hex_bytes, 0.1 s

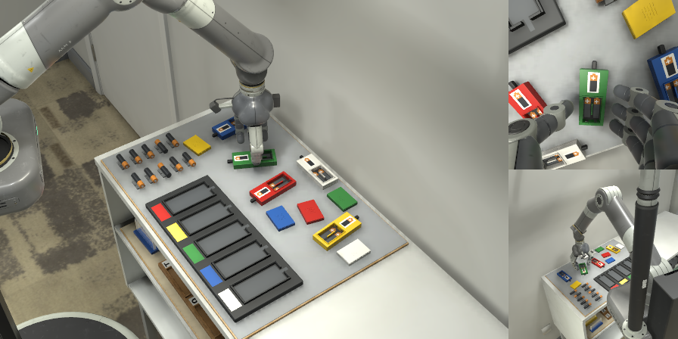R -27 1186 1329, 0 100 0, -11 0 99, 57, tips 0 -42 176, 30 38 178, 0 38 178, -30 38 178. Base. Camera 1248, -2 69 72, 100 2 0

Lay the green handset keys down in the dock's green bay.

800800800800800800A02800800800800800800800800800800800800800800800
